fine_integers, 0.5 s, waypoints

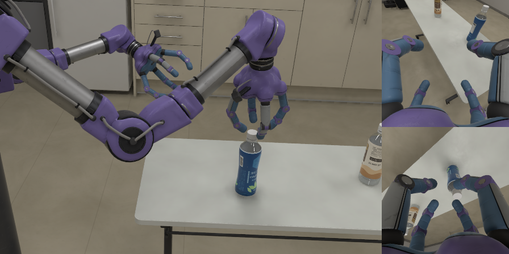R 651 -423 281, 10 3 -99, 46 89 8, 55, tips 0 -38 179, 36 0 178, 0 36 178, -36 0 178. L 716 69 202, 37 -84 -40, -45 -54 72, 124, tips 0 72 179, 72 0 179, 0 -72 179, -72 0 179. Camera -117 -1163 883, 51 69 -51, 82 -58 4
65093,-42309,28098,7264,29588,847,5453,0,-3773,17901,3642,-3,17815,9,3640,17816,-3643,1,17815,71577,6889,20166,20315,-2653,6959,12374,0,7166,17911,7168,-5,17864,-2,-7168,17864,-7167,3,17864

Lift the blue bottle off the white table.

69570,-36691,26142,7580,30445,24,5514,0,-3757,17927,3738,-3,17841,8,3736,17841,-3740,0,17841,70166,-324,21054,16076,-2879,8622,12329,0,7130,17918,7205,-5,17866,-2,-7202,17866,-7203,3,17866
